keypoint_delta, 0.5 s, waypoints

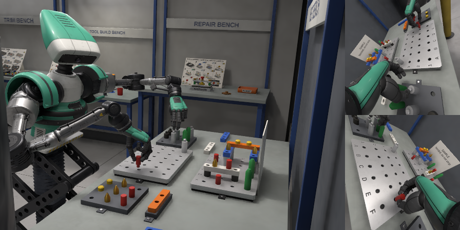R -111 453 1158, -1 100 1, 94 1 34, 11, tips 15 34 124, 23 60 125, 6 60 125, -10 43 56, -22 41 51. L 25 420 1499, 1 100 -1, -24 1 97, 39, tips 15 -20 124, 24 -74 125, 7 -74 126, -10 -40 66, -21 -39 59. Base. Camera 504, 1 24 97, 100 -4 0

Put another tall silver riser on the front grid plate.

R500500500511500503490500495t500510497i500496499m500494497r500500500l500500500 L497535514500499497495500505t500499500m500500500r500500500l500500500 B500500500
